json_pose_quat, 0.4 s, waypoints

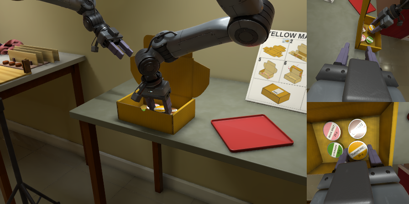R 324 -62 56, 34 -1 -94, -1 -100 1, 54. L 468 169 203, -14 -81 -57, -99 11 9, 48. Base. Camera -557 -537 532, 79 45 -41, 48 -88 -5
{"right": {"position": [0.324, -0.062, 0.056], "rotation": [0.005, 0.985, -0.005, 0.171], "gripper": 0.054}, "left": {"position": [0.468, 0.169, 0.203], "rotation": [0.370, 0.606, -0.646, 0.279], "gripper": 0.048}, "base": [0.000, 0.000, 0.000]}

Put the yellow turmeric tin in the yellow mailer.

{"right": {"position": [0.325, -0.065, 0.023], "rotation": [0.001, 0.985, -0.006, 0.173], "gripper": 0.066}}
